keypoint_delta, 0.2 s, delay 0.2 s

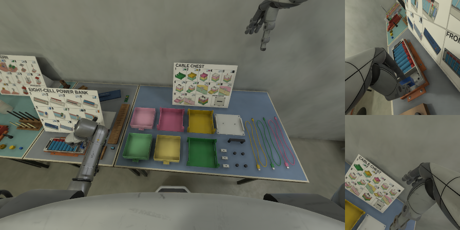R 301 231 499, 0 100 0, 1 0 100, 104, tips 9 -10 133, 25 112 135, 7 113 135, -11 113 131. L -537 736 294, -8 99 -13, 100 8 -2, 3, tips 16 -36 134, 18 -63 135, 7 -49 68, -11 -46 60. Base. Camera 785, 0 82 57, 100 0 0

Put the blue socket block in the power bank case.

R500499499t500500500 L500508500496500503505501503t501484495i502515494m500501500r500500500 B500500500
